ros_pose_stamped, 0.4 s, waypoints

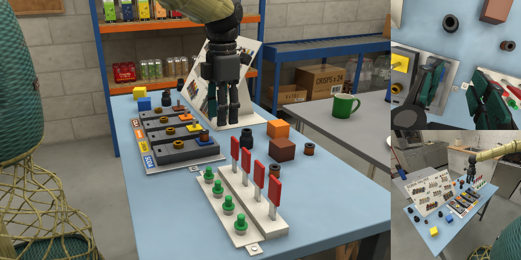R 682 -354 130, 0 0 -100, 4 -100 0, 49. Base. Camera 445 -998 405, 23 88 -42, 96 -27 -4
pose: {position: {x: 0.6819, y: -0.3544, z: 0.1298}, orientation: {x: 1.000, y: 0.022, z: 0.002, w: 0.001}}
gripper: {position: 0.0495}
base: {forward: 0.0000, left: 0.0000, turn_left: 0.000}

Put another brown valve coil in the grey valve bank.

pose: {position: {x: 0.7455, y: -0.4311, z: 0.1280}, orientation: {x: 1.000, y: 0.018, z: 0.002, w: 0.004}}
gripper: {position: 0.0548}
base: {forward: 0.0002, left: 0.0000, turn_left: 0.000}
